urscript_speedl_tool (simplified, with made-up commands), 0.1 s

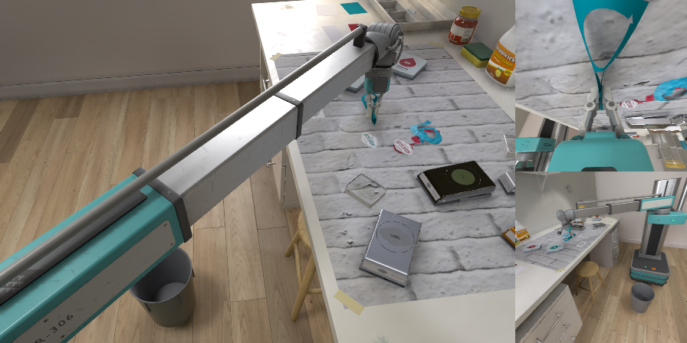R 295 612 802, -2 95 -31, 100 0 -5, 2. Camera 1447, -1 72 70, 100 2 0

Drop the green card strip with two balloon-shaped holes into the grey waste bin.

speedl(in_tool([-0.024, 0.001, -0.080, 0.00, 0.00, 0.00]), a=5)
rq_move(255)
